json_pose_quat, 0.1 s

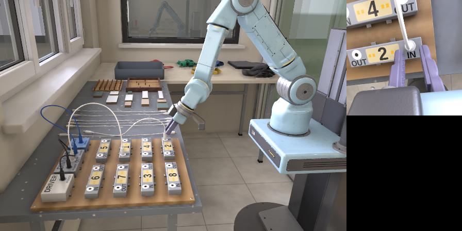R 558 50 69, 54 0 -84, 1 -100 1, 21. Camera 641 968 500, -10 -92 -37, -99 10 2
{"arm": {"position": [0.558, 0.050, 0.069], "rotation": [0.003, 0.960, 0.006, 0.281], "gripper": 0.021}}

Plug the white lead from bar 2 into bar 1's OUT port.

{"arm": {"position": [0.553, 0.049, 0.112], "rotation": [-0.002, 0.961, 0.014, 0.276], "gripper": 0.026}}
